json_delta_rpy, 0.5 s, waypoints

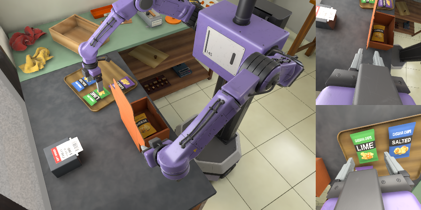R 580 -397 84, 7 0 -100, 8 -100 0, 90. L 610 127 211, -9 -69 -72, -99 13 0, 34. Base. Camera 821 450 934, -38 -49 -78, -79 61 0

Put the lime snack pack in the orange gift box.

{"right": {"position": {"x": 10.5, "y": 9.8, "z": -54.0}, "rotation": {"roll": 0.0, "pitch": -0.1, "yaw": 1.6}}, "left": {"position": {"x": -0.1, "y": 0.0, "z": 0.0}}, "base": {"forward": 0.1, "left": 0.0, "turn_left": 0.0}}
